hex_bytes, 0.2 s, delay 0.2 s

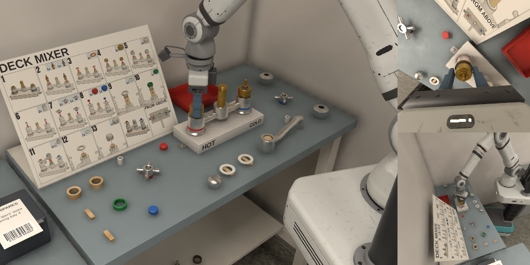R 23 620 1019, 0 100 -1, 2 1 100, 44. Camera 725, 2 57 82, 100 -4 0

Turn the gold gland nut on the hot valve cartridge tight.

8098028038067EA30999A
